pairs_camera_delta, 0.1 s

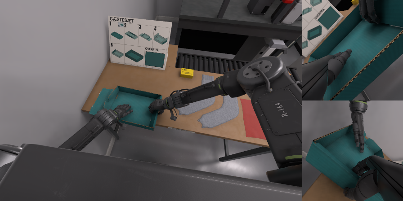R 29 70 722, -4 51 86, -96 -27 11, 27, tips 12 23 104, 17 62 105, 3 63 105, -11 63 102, -23 61 92. L -158 108 724, -3 58 81, -29 77 -56, 25, tips 47 -87 62, 22 -120 81, 4 -129 85, -15 -122 82, -34 -103 71. Base. Head 8 59. Camera 1474, 0 -52 -86

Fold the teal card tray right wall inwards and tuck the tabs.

R: position x=+1 y=+1 z=+3 rotation rx=-0.2 ry=+0.7 rz=-0.4 grip=-17 thumb thumb_x=+1 thumb_y=+11 thumb_z=-3 index index_x=+0 index_y=-7 index_z=-1 middle middle_x=+0 middle_y=-3 middle_z=-1 ring ring_x=+0 ring_y=-6 ring_z=+0 little little_x=+0 little_y=-3 little_z=+0 | L: position x=-1 y=+5 z=+4 rotation rx=-2.4 ry=-0.3 rz=+0.4 grip=-15 thumb thumb_x=+0 thumb_y=+0 thumb_z=+0 index index_x=+0 index_y=+0 index_z=+0 middle middle_x=+1 middle_y=+15 middle_z=+14 ring ring_x=+0 ring_y=+1 ring_z=+0 | base forward=+0 left=+0 turn_left=+0.0
